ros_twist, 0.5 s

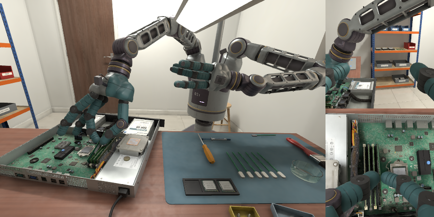R 1059 107 70, 47 19 -86, 53 -84 10, 1, tips 0 -15 232, 37 124 232, 0 14 235, -37 124 232. L 693 147 295, 57 -80 16, -81 -58 1, 117, tips 0 74 232, 37 -164 207, 0 -71 234, -37 -164 206. Camera 1247 565 358, -69 -62 -36, -68 73 4

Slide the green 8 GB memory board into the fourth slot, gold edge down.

right_twist: {linear: {x: 0.000, y: 0.000, z: 0.000}, angular: {x: 0.00, y: 0.00, z: 0.00}}
right_gripper: {position: 0.016}
right_thumb: {thumb_x: 0.000, thumb_y: -0.019, thumb_z: 0.000}
right_index: {index_x: 0.000, index_y: 0.062, index_z: -0.034}
right_middle: {middle_x: 0.000, middle_y: 0.014, middle_z: 0.001}
right_ring: {ring_x: 0.000, ring_y: 0.061, ring_z: -0.035}
left_twist: {linear: {x: 0.000, y: 0.000, z: 0.000}, angular: {x: 0.00, y: 0.00, z: 0.00}}
left_gripper: {position: 0.117}
left_thumb: {thumb_x: 0.000, thumb_y: 0.000, thumb_z: 0.000}
left_index: {index_x: 0.000, index_y: 0.000, index_z: 0.000}
left_middle: {middle_x: 0.000, middle_y: 0.000, middle_z: 0.000}
left_ring: {ring_x: 0.000, ring_y: 0.000, ring_z: 0.000}
